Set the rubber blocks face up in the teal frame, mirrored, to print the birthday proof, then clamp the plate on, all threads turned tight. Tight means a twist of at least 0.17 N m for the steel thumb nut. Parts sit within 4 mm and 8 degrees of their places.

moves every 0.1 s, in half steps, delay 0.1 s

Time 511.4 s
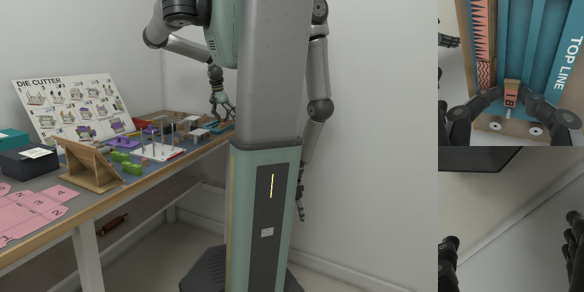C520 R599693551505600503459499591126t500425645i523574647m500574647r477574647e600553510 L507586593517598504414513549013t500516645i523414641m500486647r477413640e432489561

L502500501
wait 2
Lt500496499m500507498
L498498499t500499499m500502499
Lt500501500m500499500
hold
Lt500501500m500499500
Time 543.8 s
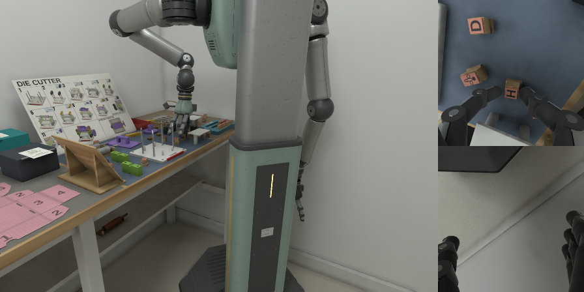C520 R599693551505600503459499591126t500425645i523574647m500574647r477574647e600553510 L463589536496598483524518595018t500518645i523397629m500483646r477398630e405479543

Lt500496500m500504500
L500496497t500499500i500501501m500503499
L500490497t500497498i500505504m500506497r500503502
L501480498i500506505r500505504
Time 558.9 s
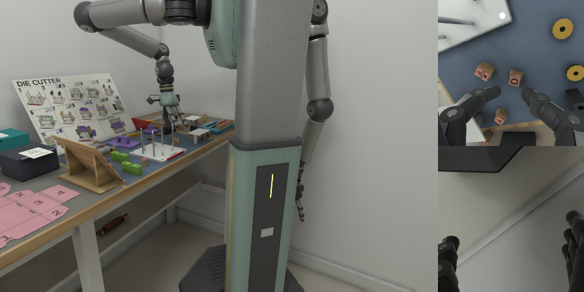C520 R599693551505600503459499591126t500425645i523574647m500574647r477574647e600553511 L450581535510598486446517582024t500522645i523397629m500480646r477402633e387476513

L501514498
L501508498r500496496
L501502498
hold
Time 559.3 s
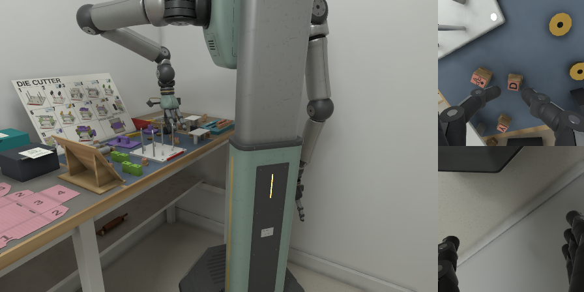C520 R599693551505600503459499591126t500425645i523574647m500574647r477574647e600553511 L450584535509598485450518585024t500522645i523397629m500480646r477402633e388478514

hold
Lr500496496
L501500498
L501504498
L501510498500496500500r500493494
L502516497
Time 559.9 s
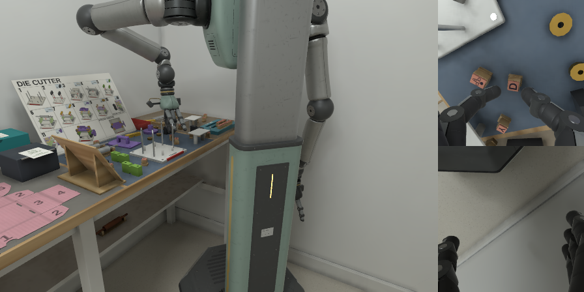C520 R599693551505600503459499591126t500425645i523574647m500574647r477574647e600553511 L450584535509598485450517585024t500522645i523397629m500480646r477402633e388478514

L502518497r500496496
L501516498
L500512500500498500500t500499500m500501500
L501506498t500496500m500505500
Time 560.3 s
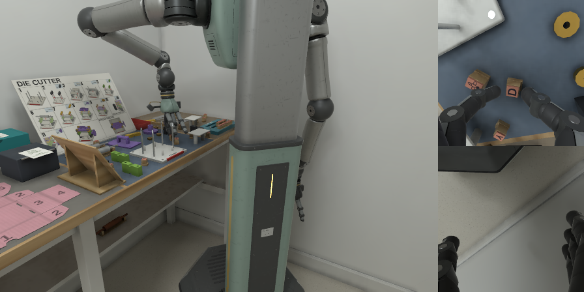C520 R599693551505600503459499591126t500425645i523574647m500574647r477574647e600553511 L450588535509598485449518584024t500522645i523397629m500480646r477399631e388480515

L501502498
Lt500496500m500505500
Lt500496500m500505500
Lt500496500m500505500
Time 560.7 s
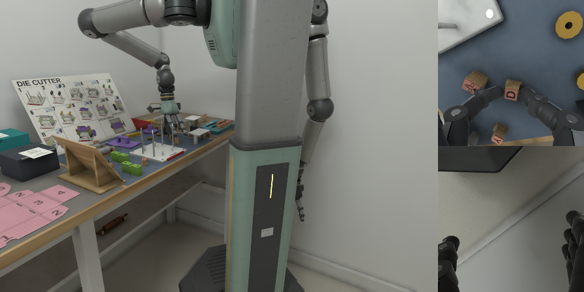C520 R599693551505600503459499591126t500425645i523574647m500574647r477574647e600553511 L450589535510598485448518584016t500518645i523397629m500485647r477402633e388481514

L501496498t500500501m500501499
L501488498t500497499i500502501m500506497r500497498
L501476498i500505504r500501500
L503454500t500495498i500506505m500507498r500502502
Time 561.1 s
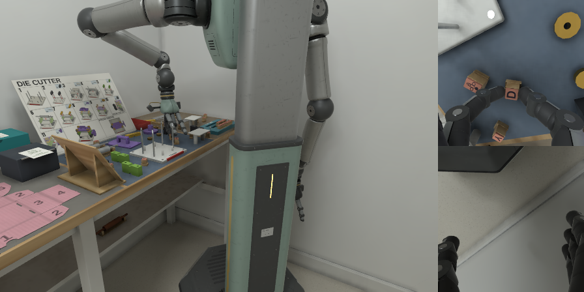C520 R599693551505600503459499591126t500425645i523574647m500574647r477574647e600553511 L450587535510598485448518584014t500518645i523399631m500486646r477401633e388481514

L505436504i500506505r500504503
L520442517502494501500i500506505r500506505
L536460531500488503500i500506505r500505504
L558478552499484502500e533492581
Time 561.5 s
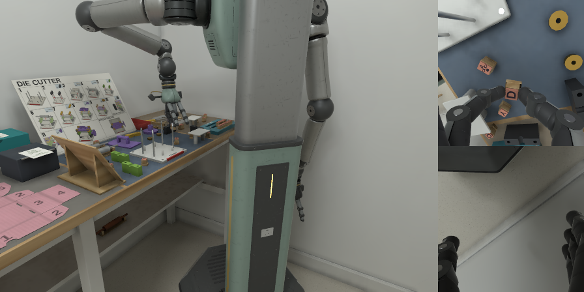C520 R599693551505600503459499591126t500425645i523574647m500574647r477574647e600553511 L453576537510599486445517582013t500517645i523406636m500486646r477406636e388475514

L575492567498480499500i500502501r500500499e547498596
L585498574500476500500i500499499r500499499e555506597
L585500574500474500500e558512587
L585500574501476498500e563510580
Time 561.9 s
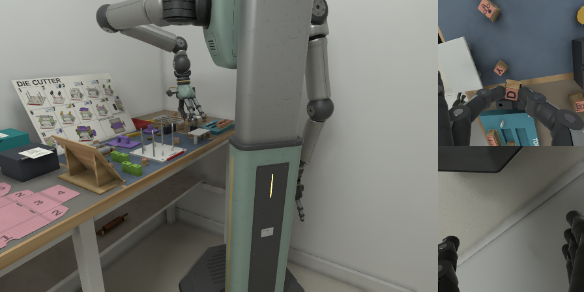C520 R599693551505600503459499591126t500425645i523574647m500574647r477574647e600553511 L469574552511599487433517572013t500517645i523410640m500486646r477409639e397475533

L585498574501476498500
L582498574500476500500
L582498574500476500500
L573502566503478500500
